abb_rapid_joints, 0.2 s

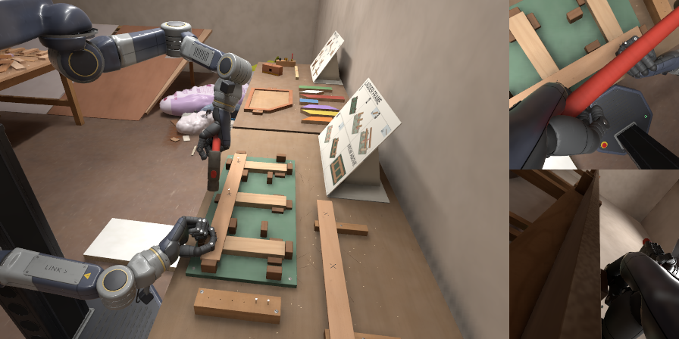R joints 24 -10 -25 88 -84 54 -7, 473 -12 47, 95 30 -6, -29 95 13, 0, tips 17 40 106, 20 51 108, 7 43 69, -10 41 62, -21 40 56. L joints 49 93 -95 90 119 -83 44, 386 141 181, -78 -31 -54, -61 18 77, 0, tips 35 -65 102, 21 -42 64, 5 -40 64, -9 -37 60, -22 -34 57. Torso joints 549. Base. Camera 597 -510 573, -7 83 -55, 99 10 3
T_ROB_R: MoveAbsJ [23.7,-10.5,-24.7,88.4,-83.7,53.8,-7.2], vmax, fine, tool0;
T_ROB_R: g_MoveTo 0.0;
T_ROB_R: Set_thumb [17.0,40.0,106.2];
T_ROB_R: Set_index [19.7,51.2,108.0];
T_ROB_R: Set_middle [6.7,43.2,69.2];
T_ROB_R: Set_ring [-9.6,40.8,61.5];
T_ROB_R: Set_little [-21.0,39.7,55.5];
T_ROB_L: MoveAbsJ [49.2,92.5,-95.0,90.2,118.6,-83.1,43.7], vmax, fine, tool0;
T_ROB_L: g_MoveTo 0.0;
T_ROB_L: Set_thumb [34.8,-65.1,101.6];
T_ROB_L: Set_index [20.8,-42.0,63.6];
T_ROB_L: Set_middle [5.2,-40.3,64.1];
T_ROB_L: Set_ring [-9.5,-37.0,60.2];
T_ROB_L: Set_little [-22.3,-34.2,57.3];
Set_torso [549.1];
Set_base [0.0,0.0,0.0];

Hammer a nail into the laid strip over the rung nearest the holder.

T_ROB_R: MoveAbsJ [23.8,-10.4,-24.7,87.9,-83.3,53.8,-7.8], vmax, fine, tool0;
T_ROB_R: Set_thumb [18.5,42.3,105.2];
T_ROB_R: Set_index [20.1,48.4,106.2];
T_ROB_R: Set_middle [6.7,43.2,69.1];
T_ROB_R: Set_ring [-9.6,40.9,61.5];
T_ROB_R: Set_little [-20.6,39.8,55.4];
T_ROB_L: MoveAbsJ [49.8,91.8,-94.7,90.4,118.5,-82.7,43.0], vmax, fine, tool0;
T_ROB_L: Set_thumb [34.5,-65.7,101.2];
T_ROB_L: Set_index [20.8,-43.0,59.8];
T_ROB_L: Set_middle [4.8,-41.4,62.1];
T_ROB_L: Set_ring [-10.9,-43.8,52.9];
T_ROB_L: Set_little [-23.2,-41.2,47.3];
Set_torso [551.6];
